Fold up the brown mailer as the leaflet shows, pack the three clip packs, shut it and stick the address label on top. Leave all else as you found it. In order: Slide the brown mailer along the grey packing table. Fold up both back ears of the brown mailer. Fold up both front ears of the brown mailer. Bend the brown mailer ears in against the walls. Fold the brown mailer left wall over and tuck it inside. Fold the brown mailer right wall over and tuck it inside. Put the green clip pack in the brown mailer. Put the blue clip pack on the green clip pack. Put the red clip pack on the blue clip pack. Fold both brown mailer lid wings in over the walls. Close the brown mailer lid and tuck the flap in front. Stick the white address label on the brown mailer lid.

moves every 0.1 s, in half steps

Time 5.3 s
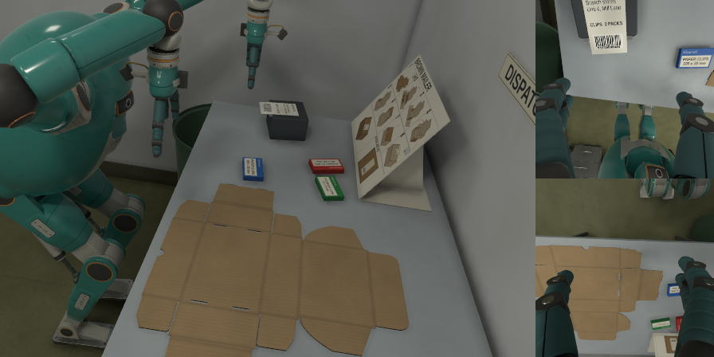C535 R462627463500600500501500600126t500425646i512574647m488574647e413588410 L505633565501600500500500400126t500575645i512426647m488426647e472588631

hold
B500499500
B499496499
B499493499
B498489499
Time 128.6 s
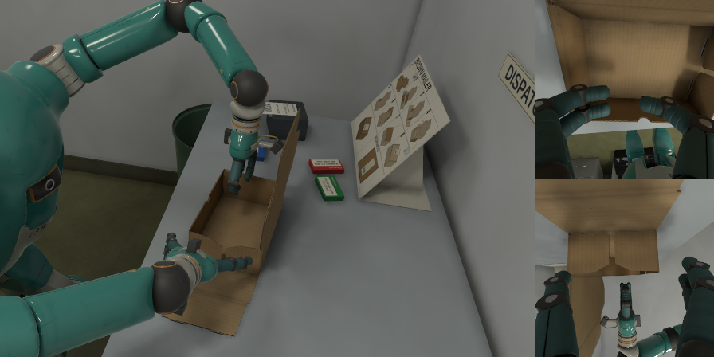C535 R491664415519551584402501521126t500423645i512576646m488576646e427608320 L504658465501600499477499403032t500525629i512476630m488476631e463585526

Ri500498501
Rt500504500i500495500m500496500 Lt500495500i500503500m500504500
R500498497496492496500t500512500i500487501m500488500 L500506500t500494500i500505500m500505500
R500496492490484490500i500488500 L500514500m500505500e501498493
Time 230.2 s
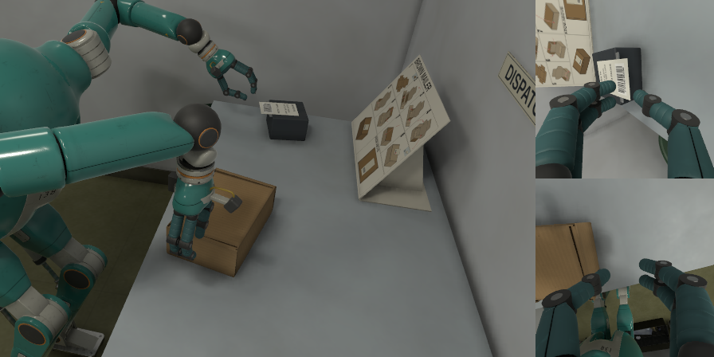C535 R485649406500600500466500406036t500473645i512526647m488526647e422590366 L504654575576564492436576507020t500519645i512482646m488482647e394618616

L542560493500498500500t500495500i500505500m500505500e551492501
L548546495t500495500i500505500m500505500e555492499
L547526500t500495500i500505500m500506500
L535512503t500495500i500505500m500506500
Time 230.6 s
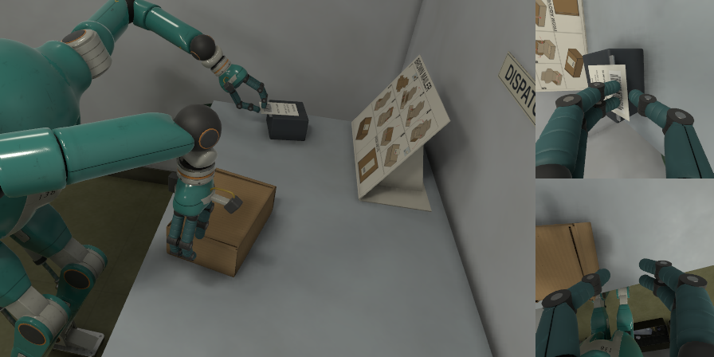C535 R485649406500600500466500406036t500473645i512526646m488526647e422590366 L514663574576564493436576507009t500513645i512487647m488488647e405615616

L527504503t500495500i500505500m500506500
Lt500495500i500505500m500506500
Lt500500499i500505500m500500499
L501502501t500497498i500501499m500503498
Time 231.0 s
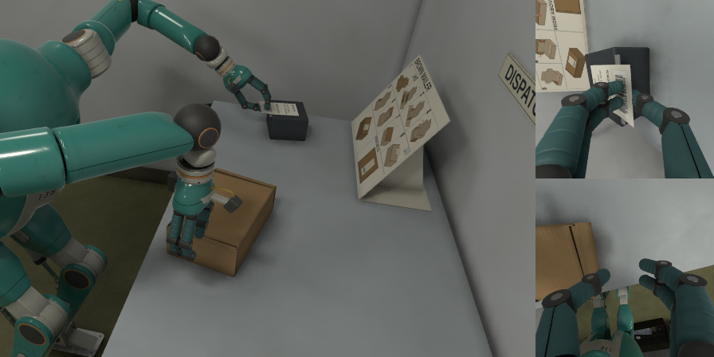C535 R485649406500600500466500406036t500473645i512526647m488526647e422590366 L516663574576564493436577507003t500511646i512491647m488491647e408614616

Lt500494497i500503498m500505498
Lm500504499
Lt500495498
Lm500505499
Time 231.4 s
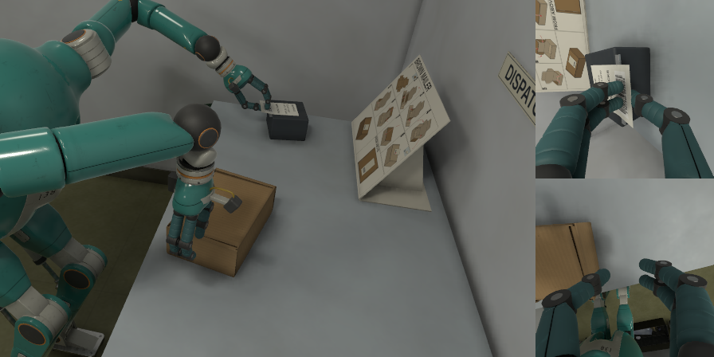C535 R485649406500600500466500406036t500473645i512526646m488526647e422590366 L516663574576564493436577507001t500509645i512491646m488491647e408614616

Lt500497499m500505498
hold
hold
L500500500
L500494500
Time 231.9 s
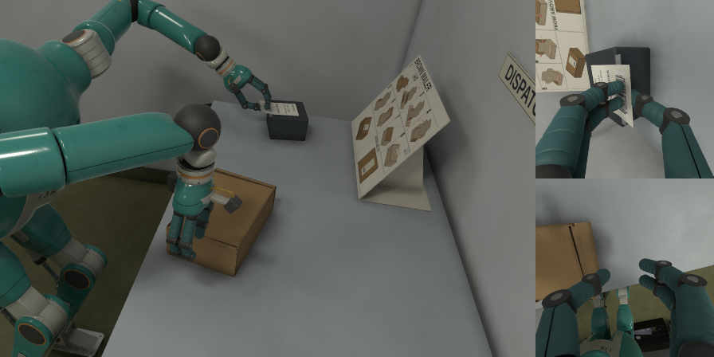C535 R485649406500600500466500406036t500473645i512526646m488526647e422590366 L516663574576564493436577507001t500509645i512491646m488492646e408614616

L497482500
L496472499i500504499
L493456499t500497499
L493446499m500502500e489508503
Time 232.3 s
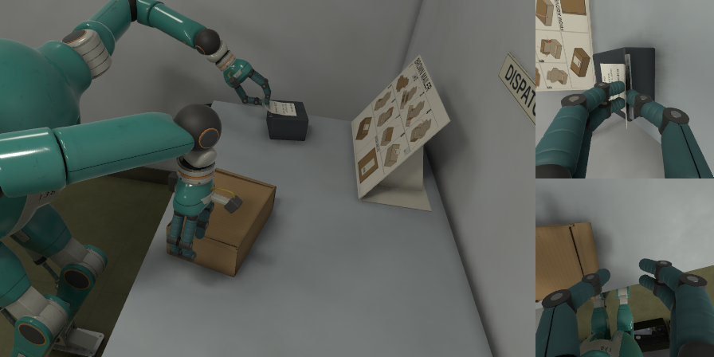C535 R485649406500600500466500406036t500473645i512526647m488526647e422590366 L516657574576564493436576507000t500508644i512493646m488494645e407614616

L493438499
L493434499t500497499
L493434499
L496436499m500503499
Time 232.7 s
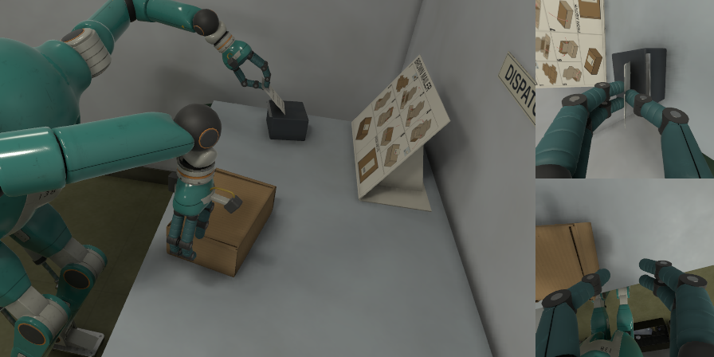C535 R485649406500600500466500406036t500473645i512526647m488526647e422590366 L514643574576564493436576506000t500508645i512493646m488494646e406614616

R500500500 L496452499e506504500
L497470500i500503499
Lt500496499
L500496500
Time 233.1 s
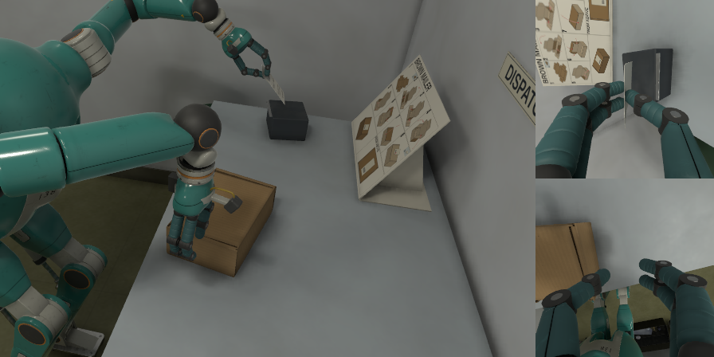C535 R485649406500600500466500406036t500473645i512526647m488526647e422590366 L513636574576564493436576506000t500508645i512493646m488494646e406614616

hold
hold
L499500486499502499500
L499500469
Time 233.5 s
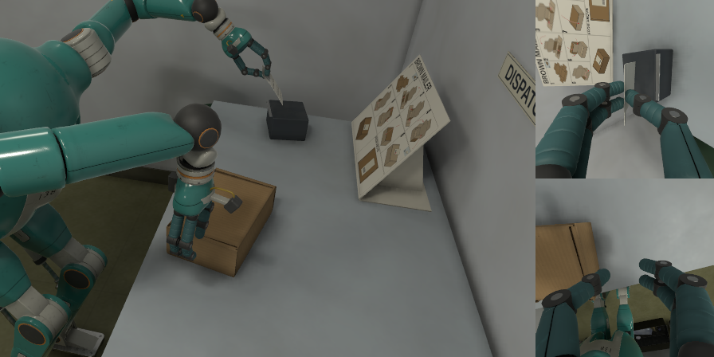C535 R485649406500600500466500406036t500473645i512526647m488526647e422590366 L513636573576564492436577506000t500508645i512493646m488494646e407614616

L498498441499506501500
L497496418499508501500
L495496405496508502500
L493498401496508502500
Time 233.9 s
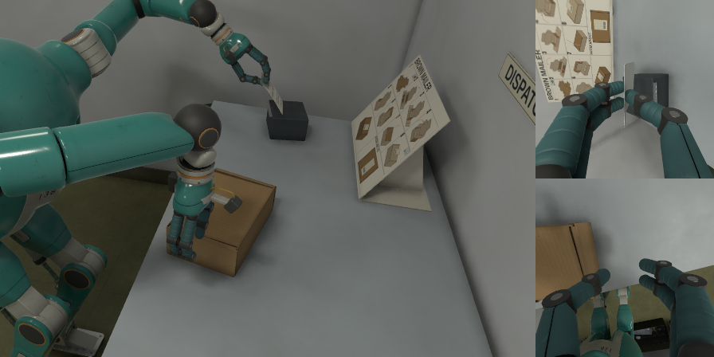C535 R485649406500600500466500406036t500473645i512526647m488526647e422590366 L513635557575564488436576508000t500508645i512493646m488494646e414609614

L495498400497510500500
L495498400497510500500
L492498400496510502500
L489498400496510502500
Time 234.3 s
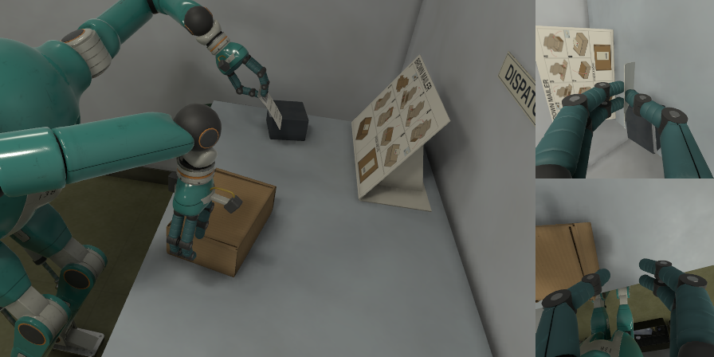C535 R485649406500600500466500406036t500473645i512526646m488526647e422590366 L511634535574564481436576511000t500508645i512493646m488494646e428603609

L491498401497510500500
L491498401497510500500e565464454
L488500401496510502500e562458445
L486500400497510500500
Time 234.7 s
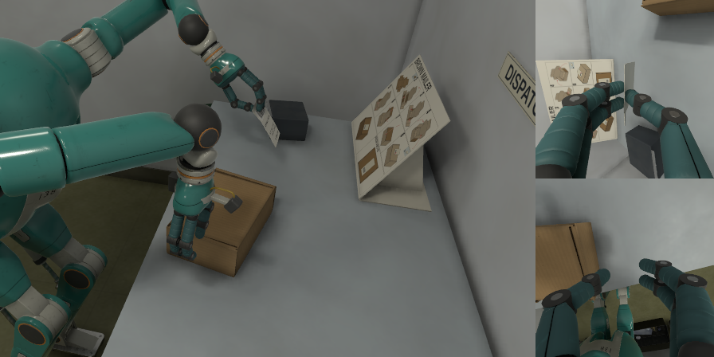C535 R485649406500600500466500406036t500473645i512526646m488526647e422590366 L509634513572564474437576514000t500508645i512493646m488494646e442595599

L485502402497508500500
L485502402496508502500
L484502403496510502500e551472427
L484504403497510500500e548472422
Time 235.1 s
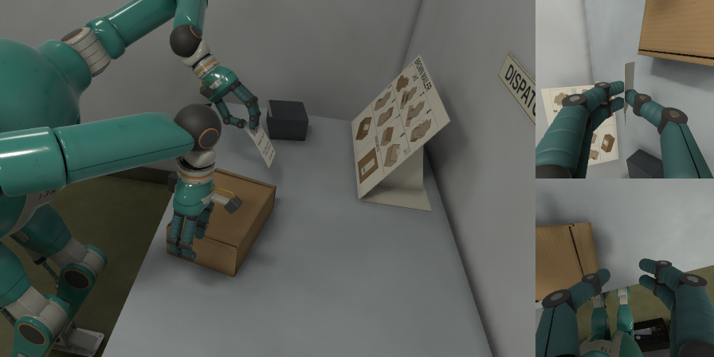C535 R485649406500600500466500406036t500473645i512526647m488526647e422590366 L506634491570564468437576516000t500508645i512493646m488494646e455588584

L482504402497510500500e545476419
L481504403496508502500e541482418
L481504403496508502500e536486417
L481504403497510500500e532490415
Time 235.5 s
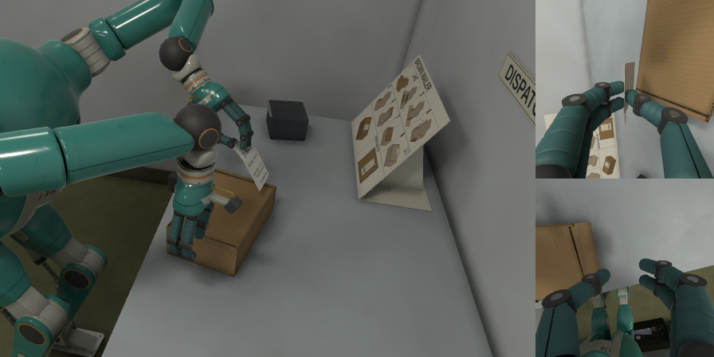C535 R485649406500600500466500406036t500473645i512526646m488526647e422590366 L502635470567564462438576518000t500508645i512493646m488494646e464584565

L479506405497510500500e528496417
L481510414497508500500e521498424
L485518437497506500500
R501500501 L486526462497504500500
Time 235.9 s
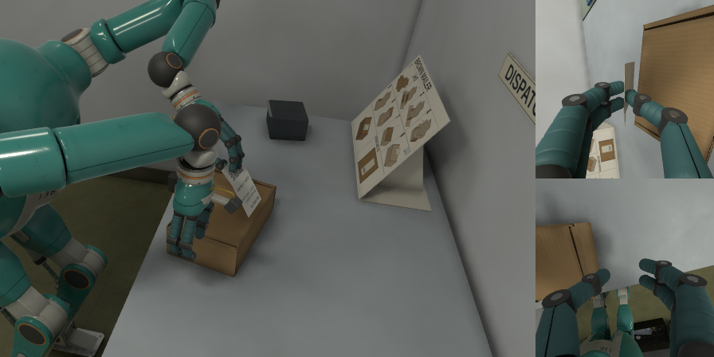C535 R485649406500600500466500406036t500473645i512526647m488526647e422590366 L498638452565563457439576521000t500508645i512493646m488494646e469583549

R506502511 L485532486
R512504525 L482532502500502500500
R522506547 L479530508
R532510565 L476526511
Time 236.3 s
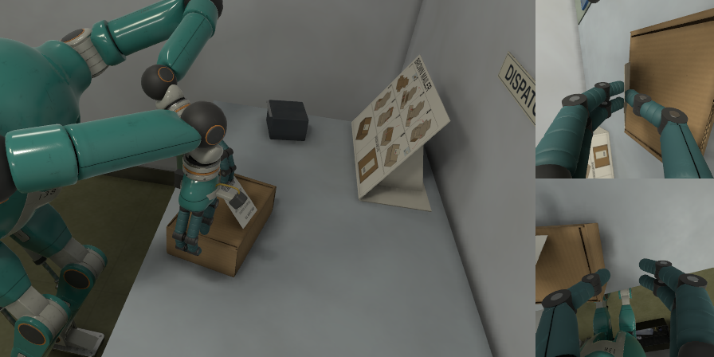C535 R488649411500600500466500406036t500473645i512526647m488526647e426590369 L494644451564563456439576521000t500508645i512493646m488494646e471586546

R538512576 L476526511500500503500
R540512578e551498563 L478526509502500504500
R540510581 L480528506503500508500
R538510579 L483530506505500510500
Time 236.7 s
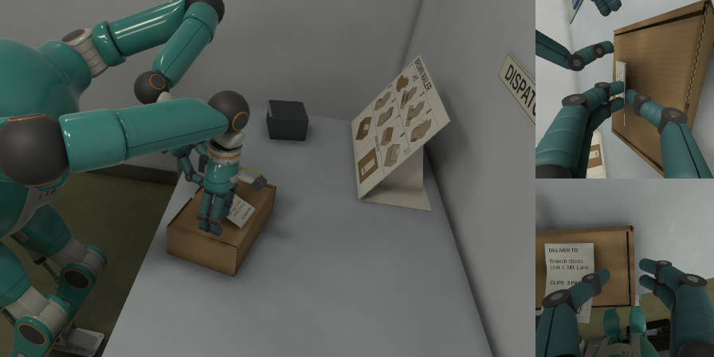C535 R496652428500600500466500406036t500473645i512526646m488526647e437590383 L489650452562566457437574522000t500508645i512493646m488494646e472588546

R538512576 L485532505503500511500
R535512571 L487530505503500508500
R525508553 L492522503502500507500
R517504532 L496514502502500504500e500498497
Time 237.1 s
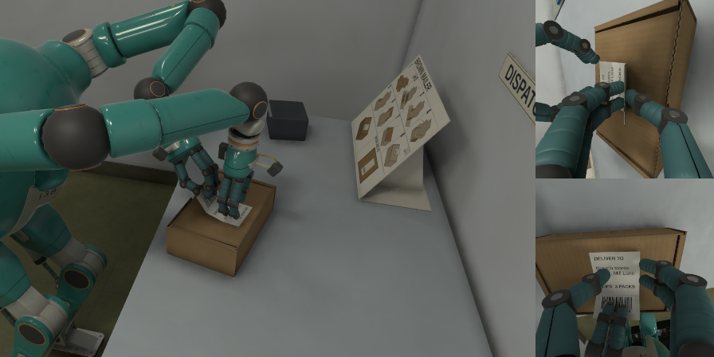C535 R503654443500600500466500406036t500473645i512526646m488526647e445593396 L487656454557570458432569523000t500508645i512493646m488494646e473591545

R508500515
R502500504
hold
R500500500500498500500
